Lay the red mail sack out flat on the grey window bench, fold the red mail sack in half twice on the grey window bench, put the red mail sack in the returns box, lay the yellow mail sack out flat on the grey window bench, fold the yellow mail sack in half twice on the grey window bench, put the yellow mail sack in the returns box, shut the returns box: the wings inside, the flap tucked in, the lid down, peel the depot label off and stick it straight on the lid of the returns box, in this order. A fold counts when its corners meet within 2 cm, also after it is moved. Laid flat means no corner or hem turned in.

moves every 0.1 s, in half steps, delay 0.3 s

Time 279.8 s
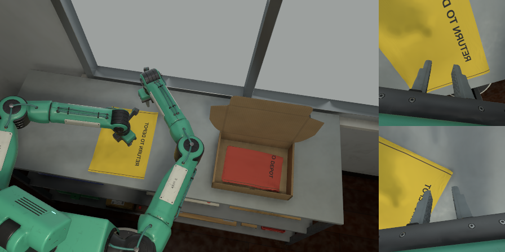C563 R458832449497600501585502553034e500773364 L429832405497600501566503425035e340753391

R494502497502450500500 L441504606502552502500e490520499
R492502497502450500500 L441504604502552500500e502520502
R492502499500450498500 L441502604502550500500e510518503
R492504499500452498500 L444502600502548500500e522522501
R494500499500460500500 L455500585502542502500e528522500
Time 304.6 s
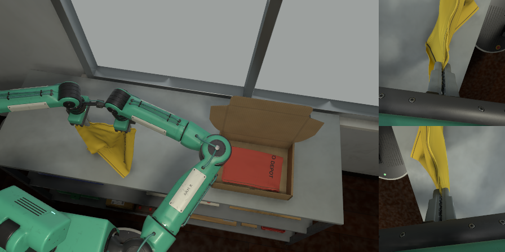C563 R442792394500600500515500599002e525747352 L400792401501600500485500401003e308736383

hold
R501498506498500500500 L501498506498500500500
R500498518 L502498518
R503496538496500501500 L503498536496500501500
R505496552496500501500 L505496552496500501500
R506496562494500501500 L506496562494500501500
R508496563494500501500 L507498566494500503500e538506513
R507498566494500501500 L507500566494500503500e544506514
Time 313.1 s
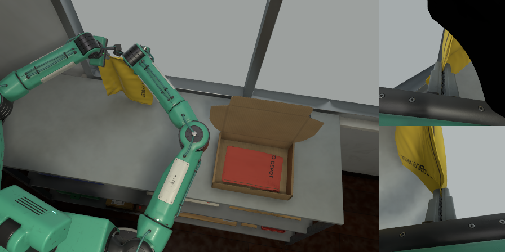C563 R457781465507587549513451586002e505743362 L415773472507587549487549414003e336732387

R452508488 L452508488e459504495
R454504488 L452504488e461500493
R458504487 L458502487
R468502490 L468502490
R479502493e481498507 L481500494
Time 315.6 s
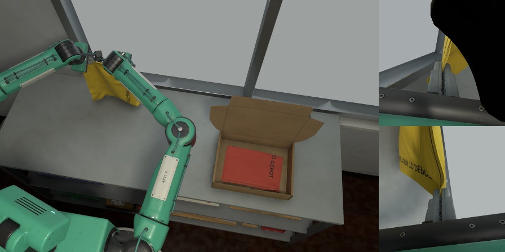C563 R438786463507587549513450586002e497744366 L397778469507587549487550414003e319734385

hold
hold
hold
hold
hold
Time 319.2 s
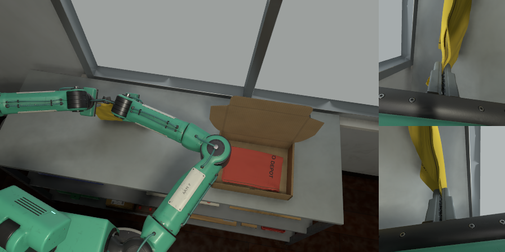C563 R447803420507588547513453587002e526750351 L405802426507588547487548413003e310738384

R489568431502500500500e507532495 L491566433502500500500e501518504
R489568433e505536495 L491566433504500499500e503536506
R491568433502500500500e505544495 L491568433
R489566435504500499500e502544498 L489568433504500499500
R489568433504500499500e500548498 L489568433
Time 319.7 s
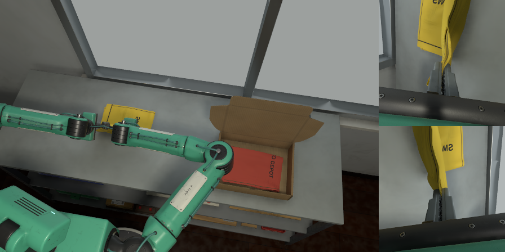C563 R444821401507587549513451586002e529759349 L402820408507587549487550414003e309746385

R489566435504500499500e496550499 L489564435504500499500
R490562439504500499500e492548499 L490562439504500499500
R491558443504500499500e490546499 L491558445504500499500
R494550450506500499500e490540499 L494550450506500499500
R494546454506500499500 L494546454506500499500
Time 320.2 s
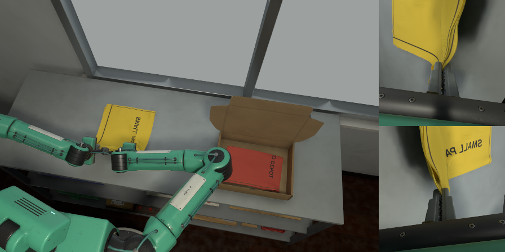C563 R442839384508585552513448584002e528772349 L399839391508585552487553416003e312760386

R495544458506500499500 L495544458506500499500
R493540463506500497500 L493540461506500499500
R493538465 L493538463
R496528472504500499500 L496528472504500499500
R497518480 L498518482
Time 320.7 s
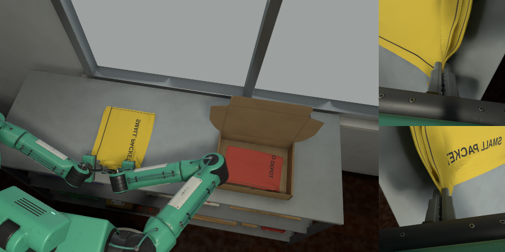C563 R440852372508582556512443581002e525783348 L398852379509582557488557419003e316773386

L499506492
hold
R500498498
hold
L500498498
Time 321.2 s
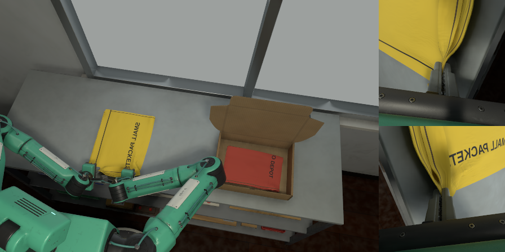C563 R439857368508581558512442580002e524788348 L397856375509581558488558420003e318778386

hold
R500500500
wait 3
R500500498500500500524 L500498498502500500523
hold
hold
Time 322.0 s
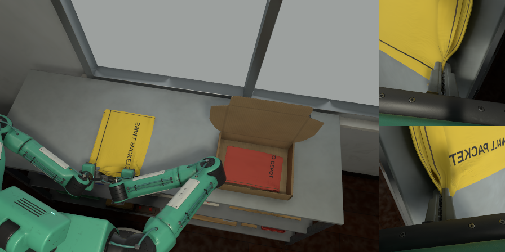C563 R439857368508581558512442580002e524788348 L397856375509581558488558420003e318778386

hold
R499494496 L499496496498500500500
R499488492498500500500 L499490490496500501500
R498478484494500501500 L498478484494500501500e502478504
R495466476492500501500 L495466476492500501500e499472504
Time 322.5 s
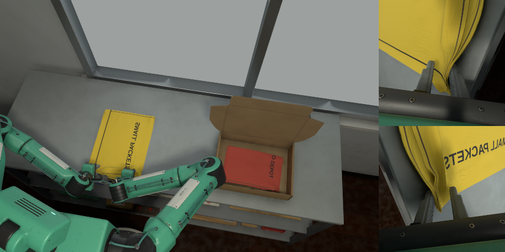C563 R439857368508581558512442580026e524788348 L397856375509581558488558420026e318778386

R495458474488500502500 L495458476488500502500
R497454480482500502500e509464505 L491456481482500504500
R501456492476500503500 L489456493476500505500
R502458504472500504500 L487460506472500504500
R504460512468500504503 L486460516468500504504
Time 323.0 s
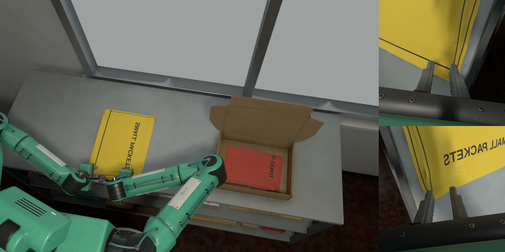C563 R439848363507587549513450586026e525782348 L396847370507587549487550414026e316770387

R504460518466500504500 L484458520466500504500
R504460518468500504500 L484460520466500504505
R504462518471500506500 L484464520468500504500
R504470514474500505505 L488470516476500503500
R503478508482500502500 L493478509484500502500
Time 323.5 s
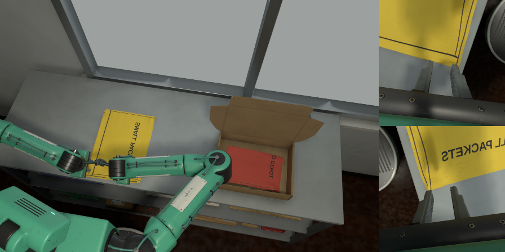C563 R440837367504598522514478596029e530771348 L392837374503598522485522404032e304758383

R502486502490500501500 L496486502490500501500
L498494500
L500498498500500502503
R500500498 L500500498
L500500498500500500500
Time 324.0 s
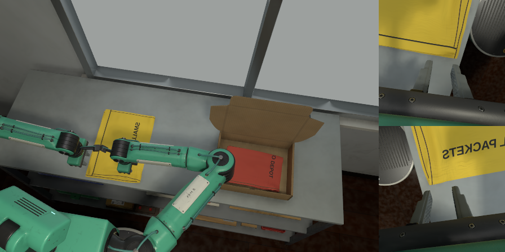C563 R441832369501600507515493599034e531768347 L390832377501600507485508401032e300754381

hold
hold
L501516494498500500500
L505536491496498501490e513518506
Re500500500 L509562489494498501500e519532510
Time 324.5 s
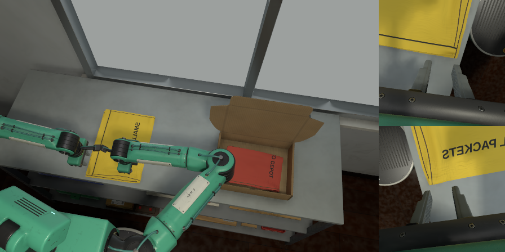C563 R441832369501600507515493599034e531768347 L390832377501600507485507401035e300754382

L510580487492500501489e521550509
L506582487492500501500e517554506
L503572492494500501500e515542504
L497558494
L490544497
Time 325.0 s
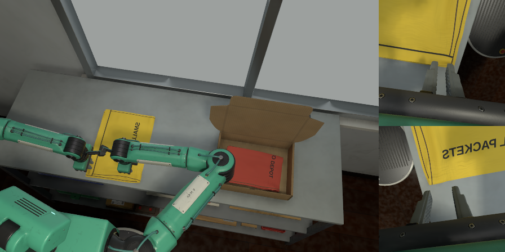C563 R441833369501600507515493599034e531768347 L392849374500600501486501401014e305764383

L482528500
L478514503
L480506501
R500498498 L486504500
hold
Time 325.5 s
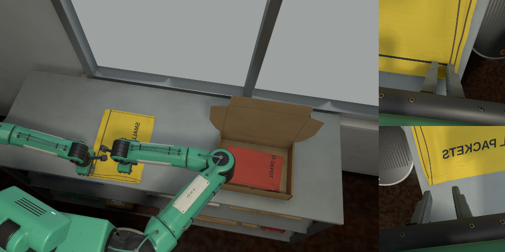C563 R441832369501600507515493599034e531768347 L389860375500600500486500401014e303770382

hold
L500498498
hold
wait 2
L500502498
hold
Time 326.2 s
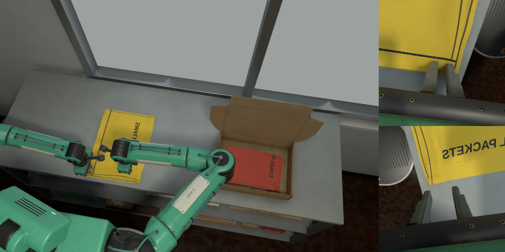C563 R441832369501600507515493599034e531768347 L387861375500600500485500401014e301770382

L500502498
L500502498
L500504498
hold
L500502498
hold
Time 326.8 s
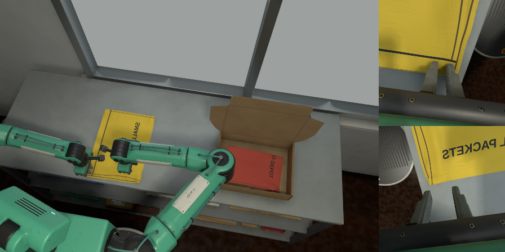C563 R441832369501600507515493599034e531768347 L387862375500600500485500401014e302771381

L500502498
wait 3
L500494498
L500486498
L500472500
L500456500
L502440500
L506432503500500500507
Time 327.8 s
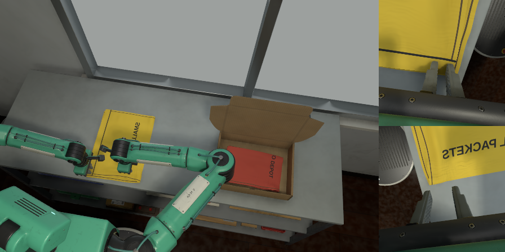C563 R441832369501600507515493599034e531768347 L387860375500600500485500401014e301769381

L509430507
L511434507500500500514e504462503
L508450503e504468503
L506466501
L504484499
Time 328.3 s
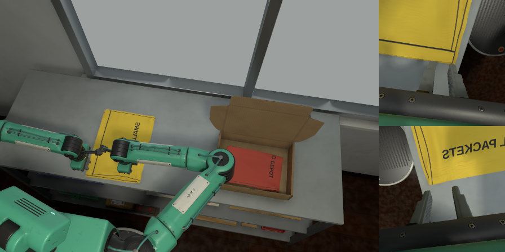C563 R441832369501600507515493599034e531768347 L388844376500600500486500401031e300760382

hold
hold
hold
R502500516 L502498518
R505502540 L505498542
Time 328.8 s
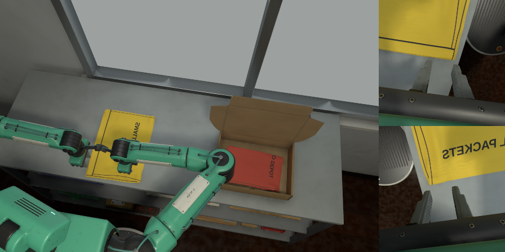C563 R441832369501600507515493599034e531768347 L389838377500600500486500401034e300757382

R510504573498500500500 L510498573
R515506601 L513500599e521498509
R517508617498502500500 L515500617e528500513
R518508621498502500500 L514498623502502500503e532506514
R518506623498500500500 L514498623e543508517
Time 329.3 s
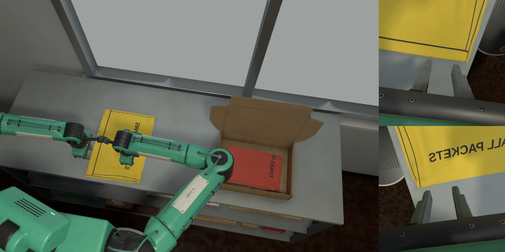C563 R443834384501600506515494599034e529768349 L391838392500600500485500401034e303757383

R518506623498500500503 L516498625e553506519
R518506623498502500500 L516496623e561510520
R518506623 L516496623
R515506617500500500500e426504538 L515498617502502500500
R514506609500500500500e416504539 L514498609
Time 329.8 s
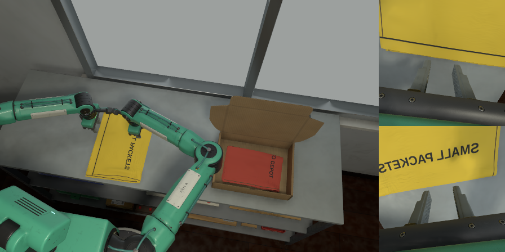C563 R447837418500600501516498599037e517769357 L396838427500600499485499401037e315759387

R513504581500502500500e429504529 L511498581
R509502551 L507498552502500500500
R505498522 L503498522
R501498504
L500498498
